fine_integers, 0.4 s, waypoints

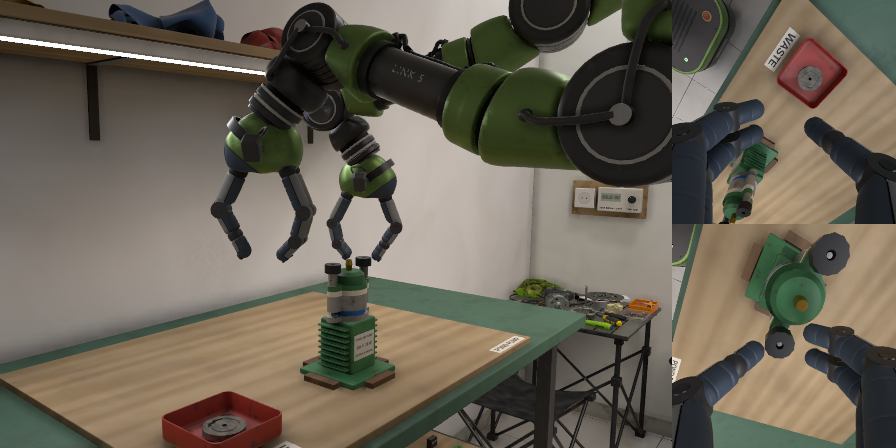R 643 -34 205, 6 4 -100, 83 55 7, 32, tips 0 -25 145, 12 24 146, -12 24 147. L 570 244 253, 0 0 -100, 84 54 0, 32, tips 0 25 145, 12 -24 147, -12 -24 147. Base. Camera 60 715 366, 64 -76 -12, -76 -65 0
64301,-3418,20503,14746,27367,1006,3200,0,-2493,14516,1151,2388,14624,-1152,2446,14677,56967,24435,25337,-15097,-27503,30,3246,0,2545,14508,1152,-2420,14651,-1151,-2402,14666,0,0,0

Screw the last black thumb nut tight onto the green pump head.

64108,-3577,21298,-2325,31330,391,3219,0,-2451,14449,1151,2399,14619,-1151,2433,14682,56923,24428,25367,-15099,-27504,21,3215,0,2553,14504,1151,-2399,14677,-1151,-2361,14679,12,-5,-3
